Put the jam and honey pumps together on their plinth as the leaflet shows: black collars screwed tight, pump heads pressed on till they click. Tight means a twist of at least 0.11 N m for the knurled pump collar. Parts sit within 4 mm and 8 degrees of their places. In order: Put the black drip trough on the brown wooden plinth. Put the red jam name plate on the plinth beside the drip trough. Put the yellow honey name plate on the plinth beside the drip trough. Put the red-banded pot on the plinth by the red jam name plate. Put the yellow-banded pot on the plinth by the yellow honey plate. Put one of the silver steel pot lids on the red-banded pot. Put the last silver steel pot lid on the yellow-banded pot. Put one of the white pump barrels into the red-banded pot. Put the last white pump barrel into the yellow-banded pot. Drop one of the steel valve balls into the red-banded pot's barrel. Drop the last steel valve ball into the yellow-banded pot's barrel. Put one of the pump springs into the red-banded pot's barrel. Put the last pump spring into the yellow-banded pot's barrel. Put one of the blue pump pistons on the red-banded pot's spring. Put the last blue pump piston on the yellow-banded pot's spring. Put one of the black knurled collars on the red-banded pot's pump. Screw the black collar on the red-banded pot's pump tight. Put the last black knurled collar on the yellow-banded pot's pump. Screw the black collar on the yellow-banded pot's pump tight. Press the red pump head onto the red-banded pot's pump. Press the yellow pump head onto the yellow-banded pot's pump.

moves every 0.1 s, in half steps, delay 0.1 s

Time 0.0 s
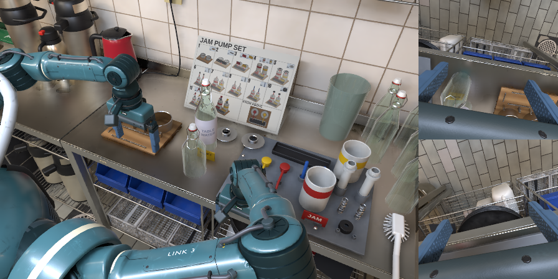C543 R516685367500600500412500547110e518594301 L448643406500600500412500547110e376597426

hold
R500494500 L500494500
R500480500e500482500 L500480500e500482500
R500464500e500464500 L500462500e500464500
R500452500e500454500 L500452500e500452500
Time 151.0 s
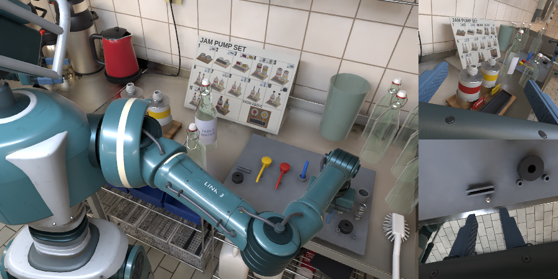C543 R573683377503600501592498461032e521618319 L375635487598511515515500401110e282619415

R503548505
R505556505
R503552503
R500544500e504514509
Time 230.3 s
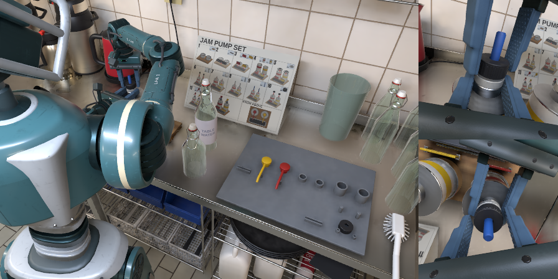C543 R420660504501600502402501478044e468602445 L424665506552501585585500448037e334672417

R500500500500474500460
R502500500500496500462
hold
hold
R502500500500546498500e496490501
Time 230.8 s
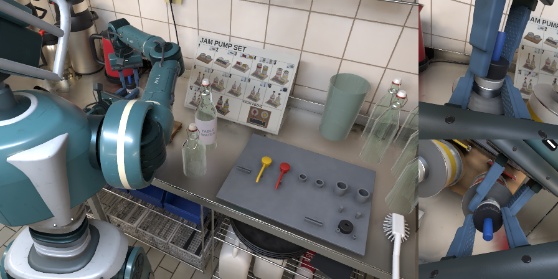C543 R420660504501600502406501467037e468602445 L424665506552501585585500448037e334672417

R502500500500592498500
R502500500500612500500
R502500500500614500500
R500500500500614498500
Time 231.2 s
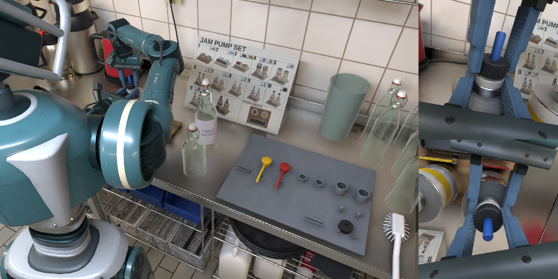C543 R420660504501600501404500528037e468601445 L424665506552501585585500448037e334672417

R500500500500614498500
R500500500500612500500
R500500500500614500500
R500500500500614498500
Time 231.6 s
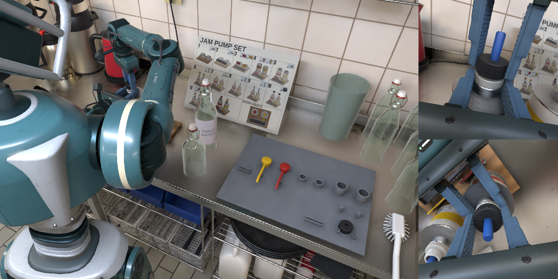C543 R420660504501600501455499589037e468600445 L424665506552501585585500448037e334672417

R500500500500614498500
R500500500500614500500
R500500500500614500500
R500500500500614500500
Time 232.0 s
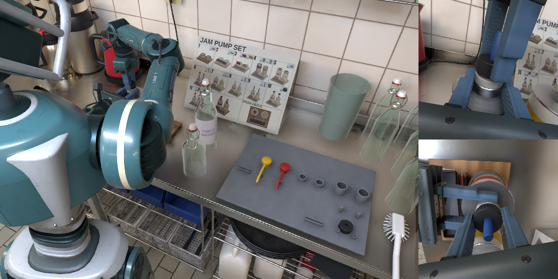C543 R420660504501600501535498594037e468599445 L424665506552501585585500448037e334672417

R500500500500614500500
R500500502500614500500e494486499
R500500502500612500500
R500500502500612498500
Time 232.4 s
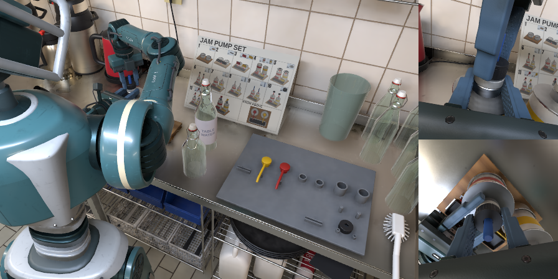C543 R420661504501600501593499538037e467597445 L424665506552501585585500448037e334672417

R500500500500614500500
R500500500500614500500
R500500500500614500500
R500500502500614500500
